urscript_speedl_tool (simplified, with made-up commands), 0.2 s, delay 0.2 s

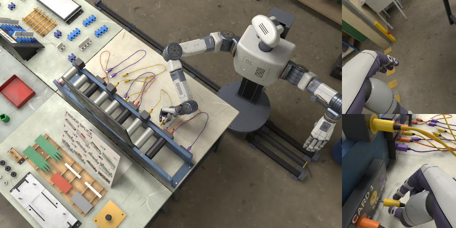R -112 1823 701, -40 80 -44, -74 0 68, 4, tips 15 32 124, 17 57 126, 7 45 63, -10 42 56, -22 41 51. L 603 1463 476, 0 100 0, 52 0 85, 96, tips 15 12 123, 21 -106 124, 4 -106 125, -13 -107 122, -28 -104 102. Base. Camera 1880, -3 93 38, 100 3 0

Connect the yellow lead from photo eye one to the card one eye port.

right: speedl(in_tool([0.008, -0.001, 0.004, -0.09, 0.00, 0.13]), a=5)
right: rq_move(255)
right: set_thumb([0.000, 0.000, 0.000])
right: set_index([0.000, 0.000, 0.000])
right: set_middle([0.000, 0.000, 0.000])
right: set_ring([0.000, 0.000, 0.000])
right: set_little([0.000, 0.000, 0.000])
left: speedl(in_tool([0.000, 0.000, 0.000, 0.00, 0.00, 0.00]), a=5)
left: rq_move(0)
left: set_thumb([0.000, 0.000, 0.000])
left: set_index([0.000, 0.000, 0.000])
left: set_middle([0.000, 0.000, 0.000])
left: set_ring([0.000, 0.000, 0.000])
left: set_little([0.000, 0.000, 0.000])
set_base([0.000, 0.000, 0.00])
